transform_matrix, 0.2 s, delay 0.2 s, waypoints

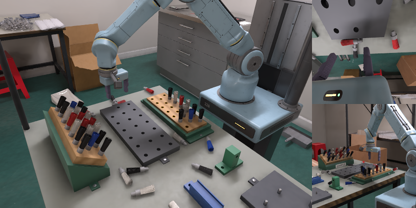R 586 -196 864, 0 0 -100, 99 16 0, 71. Base. Camera 879 525 1307, -49 -69 -53, -83 56 3
matrix: -0.163 0.987 0.004 0.586 0.987 0.163 0.003 -0.196 0.002 0.004 -1.000 0.864; gripper: 0.071
base: 0.000 0.000 0.000

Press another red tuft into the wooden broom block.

matrix: -0.162 0.987 0.004 0.586 0.987 0.162 0.001 -0.197 0.001 0.004 -1.000 0.834
